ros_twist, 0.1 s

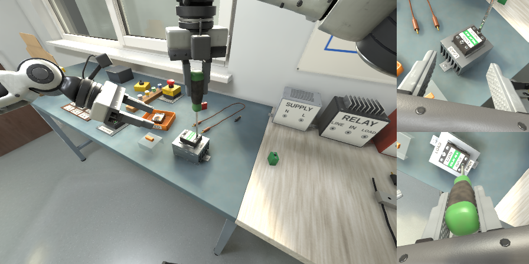R 445 48 243, 0 0 -100, 34 -94 0, 29. L 430 181 164, 28 -76 -59, -94 -35 0, 64. Base. Head 6 42. Camera 123 9 397, 74 8 -67, 11 -99 0

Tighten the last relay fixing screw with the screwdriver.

right_twist: {linear: {x: 0.000, y: 0.000, z: 0.000}, angular: {x: 0.00, y: 0.00, z: -2.16}}
right_gripper: {position: 0.019}
left_twist: {linear: {x: 0.000, y: 0.000, z: 0.000}, angular: {x: 0.00, y: 0.00, z: 0.00}}
left_gripper: {position: 0.064}
cmd_vel: {linear: {x: 0.000, y: 0.000}, angular: {z: 0.00}}
head: {pan: 0.00, tilt: 0.00}
